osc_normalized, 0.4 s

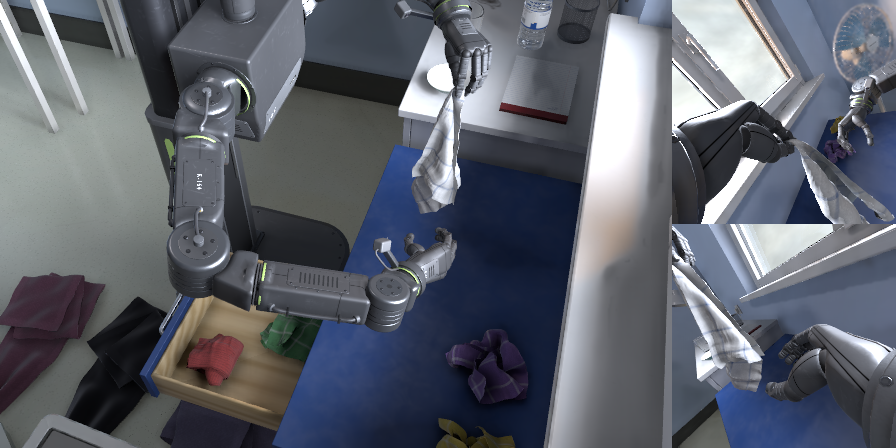R 495 -257 299, -37 84 -41, 91 42 4, 37, tips 13 15 104, 17 64 105, 3 64 105, -11 65 102, -23 67 92. L 501 -88 496, 17 -42 -89, -63 65 -42, 0, tips 12 -37 104, 21 -42 106, 2 -38 105, -10 -38 102, -23 -40 92. Base. Camera 606 -992 1217, -23 60 -77, 95 32 -3

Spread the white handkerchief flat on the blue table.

[0.000, 0.020, 0.010, 0.002, 0.001, -0.021, 0.14, 0.001, 0.024, 0.000, -0.002, -0.013, 0.003, -0.001, -0.010, 0.002, 0.000, -0.019, 0.000, 0.000, -0.020, 0.000, 0.000, 0.006, 0.002, -0.008, -0.009, 0.062, 1.00, 0.000, 0.000, 0.000, 0.000, 0.000, 0.000, 0.000, 0.000, 0.000, 0.000, 0.000, 0.000, 0.000, 0.000, 0.000, 0.000, 0.000, 0.000]
